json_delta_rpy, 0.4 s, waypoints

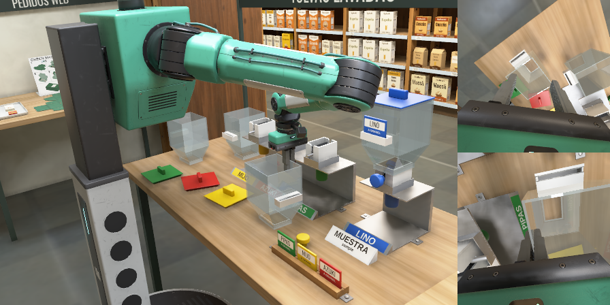R 389 -238 167, 0 1 -100, -100 8 0, 3. L 428 473 361, 0 0 -100, 73 -68 1, 60. Base. Camera -396 -1209 710, 48 80 -36, 84 -53 -8

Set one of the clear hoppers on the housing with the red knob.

{"right": {"position": {"x": 0.2, "y": 1.1, "z": 33.2}, "rotation": {"roll": -0.1, "pitch": 0.1, "yaw": -6.0}, "grip": 0.00}, "left": {"position": {"x": 0.1, "y": -0.1, "z": 0.0}}, "base": {"forward": 0.2, "left": 0.0, "turn_left": 0.0}}
